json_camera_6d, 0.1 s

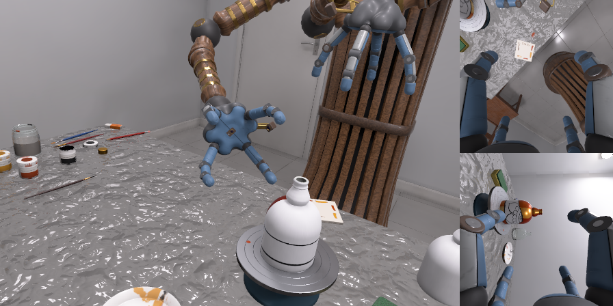R 28 -7 688, 21 40 -89, -64 -64 -44, 169, tips 0 -95 179, 94 0 179, 0 94 179, -95 0 179. L 312 -179 804, -9 92 39, -82 -29 50, 195, tips 0 110 179, 110 0 179, 0 -110 179, -110 0 179. Camera 1199, 9 -92 -39
{"right": {"position": [0.028, -0.007, 0.688], "rotation": [0.741, -0.660, -0.120, -0.637, -0.635, -0.437], "gripper": 0.169, "thumb": [0.000, -0.095, 0.179], "index": [0.094, 0.000, 0.179], "middle": [0.000, 0.094, 0.179], "ring": [-0.095, 0.000, 0.179]}, "left": {"position": [0.312, -0.179, 0.804], "rotation": [-0.571, 0.271, -0.775, -0.816, -0.292, 0.499], "gripper": 0.195, "thumb": [0.000, 0.110, 0.179], "index": [0.110, 0.000, 0.179], "middle": [0.000, -0.110, 0.179], "ring": [-0.110, 0.000, 0.179]}}

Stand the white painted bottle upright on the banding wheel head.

{"done": true}
